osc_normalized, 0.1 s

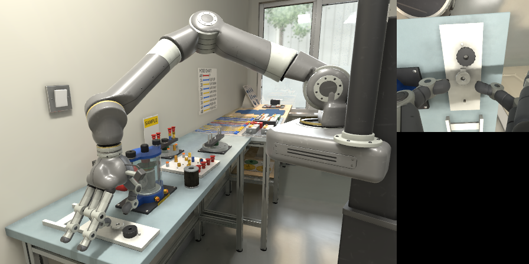R 399 493 893, 0 0 -100, -24 97 0, 44, tips 0 -35 158, 30 122 159, 0 32 160, -30 121 160. Base. Camera -173 772 1257, 67 -71 -22, -73 -69 -3

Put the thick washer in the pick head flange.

[-0.001, -0.001, -0.033, 0.000, 0.000, 0.000, 0.43, 0.000, 0.000, 0.000, 0.000, 0.000, 0.000, 0.000, 0.000, 0.000, 0.000, 0.000, 0.000, 0.000, 0.000, 0.000]
